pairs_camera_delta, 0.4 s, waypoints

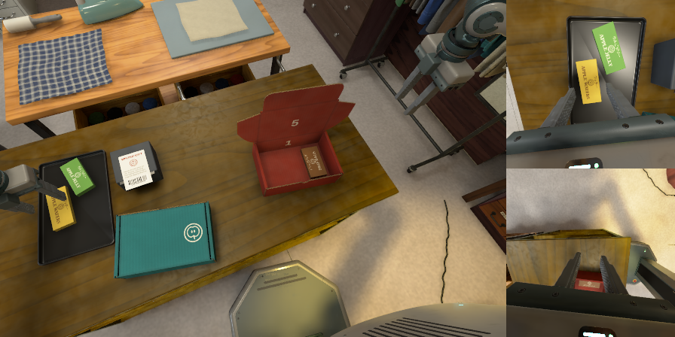R 419 -181 704, -5 42 91, 22 89 -40, 44. L -562 91 694, -8 35 93, 88 -41 23, 70. Base. Camera 781, 5 -42 -91

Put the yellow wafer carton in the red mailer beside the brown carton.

R: position x=+1 y=+0 z=+0 | L: position x=-7 y=+19 z=+47 rotation rx=+0.2 ry=-0.6 rz=-0.1 | base forward=+0 left=+0 turn_left=+0.0
